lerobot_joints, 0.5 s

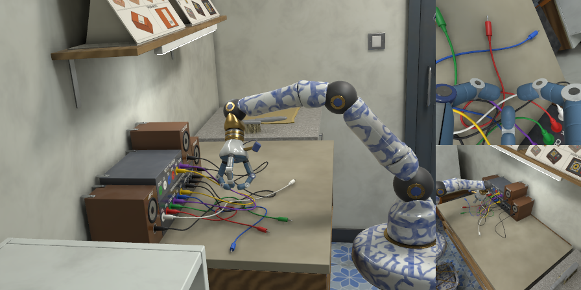R joints -8 32 -9 72 39 85 -44, 563 164 101, -10 57 -82, 81 52 26, 24, tips 0 -20 133, 18 10 132, -18 10 132. Torso joints 380. Base. Camera 76 1474 687, 35 -89 -30, -93 -34 -8
{"j1.pos": -8.1, "j2.pos": 31.6, "j3.pos": -9.1, "j4.pos": 72.5, "j5.pos": 39.5, "j6.pos": 85.2, "j7.pos": -43.9, "grip.pos": 17, "thumb_x.pos": 0.0, "thumb_y.pos": -19.9, "thumb_z.pos": 132.6, "index_x.pos": 17.6, "index_y.pos": 10.1, "index_z.pos": 132.5, "middle_x.pos": -17.7, "middle_y.pos": 10.0, "middle_z.pos": 132.4, "t1.pos": 379.8, "forward.pos": 0.0, "left.pos": 0.0, "turn_left.pos": 0.0}

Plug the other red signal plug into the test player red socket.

{"j1.pos": -12.3, "j2.pos": 38.5, "j3.pos": -5.1, "j4.pos": 65.3, "j5.pos": 29.7, "j6.pos": 97.5, "j7.pos": -68.0, "grip.pos": 17, "thumb_x.pos": 0.0, "thumb_y.pos": -20.4, "thumb_z.pos": 132.3, "index_x.pos": 17.8, "index_y.pos": 9.9, "index_z.pos": 132.7, "middle_x.pos": -17.8, "middle_y.pos": 10.4, "middle_z.pos": 132.4, "t1.pos": 380.1, "forward.pos": 0.1, "left.pos": 0.0, "turn_left.pos": 0.0}
